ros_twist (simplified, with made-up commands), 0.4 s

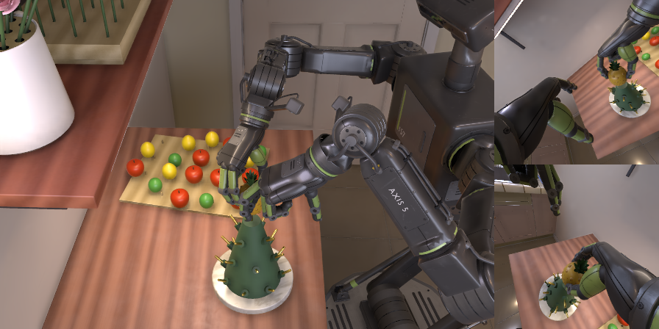R 504 145 281, -16 30 -94, 88 48 1, 43, tips 15 16 124, 24 74 125, 6 74 125, -10 43 56, -22 42 51. L 471 281 362, 0 0 -100, -96 26 0, 96, tips 15 11 123, 24 -105 124, 6 -105 125, -10 -40 66, -21 -39 60. Base. Camera 623 878 1015, -11 -74 -66, -99 17 -2

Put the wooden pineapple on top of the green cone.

right_twist: {linear: {x: -0.002, y: -0.003, z: -0.034}, angular: {x: -0.01, y: -0.01, z: 0.00}}
right_gripper: {position: 0.028}
right_thumb: {thumb_x: 0.000, thumb_y: 0.000, thumb_z: 0.000}
right_index: {index_x: 0.000, index_y: 0.000, index_z: 0.000}
right_middle: {middle_x: 0.000, middle_y: 0.000, middle_z: 0.000}
right_ring: {ring_x: 0.000, ring_y: 0.000, ring_z: 0.000}
right_little: {little_x: 0.000, little_y: 0.000, little_z: 0.000}
left_twist: {linear: {x: 0.000, y: 0.000, z: 0.000}, angular: {x: 0.00, y: 0.00, z: 0.00}}
left_gripper: {position: 0.096}
left_thumb: {thumb_x: 0.000, thumb_y: 0.000, thumb_z: 0.000}
left_index: {index_x: 0.000, index_y: 0.000, index_z: 0.000}
left_middle: {middle_x: 0.000, middle_y: 0.000, middle_z: 0.000}
left_ring: {ring_x: 0.000, ring_y: 0.000, ring_z: 0.000}
left_little: {little_x: 0.000, little_y: 0.000, little_z: 0.000}
cmd_vel: {linear: {x: 0.000, y: 0.000}, angular: {z: 0.000}}
